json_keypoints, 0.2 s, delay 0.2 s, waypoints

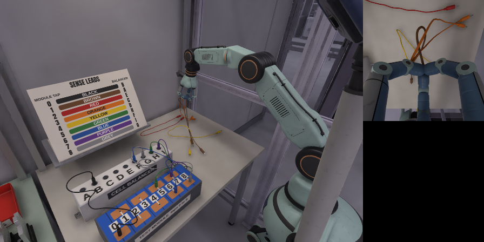R 662 -56 245, 16 -1 -99, -47 -88 -7, 0, tips 0 -6 134, 7 4 133, -8 5 134. Base. Camera -48 664 742, 60 -59 -54, -68 -73 3
{"arm": {"points": [642.9, -55.0, 363.1, 666.4, -47.2, 245.3, 656.9, -65.1, 244.0], "thumb": [0.0, -6.5, 133.5], "index": [7.5, 4.4, 133.5], "middle": [-8.0, 4.7, 133.5]}, "base": [0.0, 0.0, 0.000]}

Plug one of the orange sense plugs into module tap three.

{"arm": {"points": [605.5, -63.8, 485.3, 636.2, -57.9, 369.0, 626.8, -75.4, 367.4], "thumb": [0.0, -0.8, 129.0], "index": [-1.1, -1.0, 126.3], "middle": [2.0, -1.4, 126.1]}, "base": [0.4, 0.6, 0.001]}
